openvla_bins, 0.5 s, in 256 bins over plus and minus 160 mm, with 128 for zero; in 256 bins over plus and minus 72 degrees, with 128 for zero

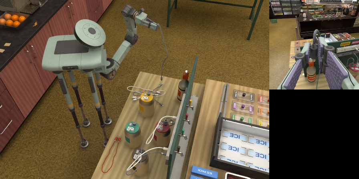R 147 -461 1899, 83 51 -22, -54 64 -54, 16. Base. Camera 1822, -4 -67 -75

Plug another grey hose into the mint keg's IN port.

128 128 128 128 128 128 1 128 128 128
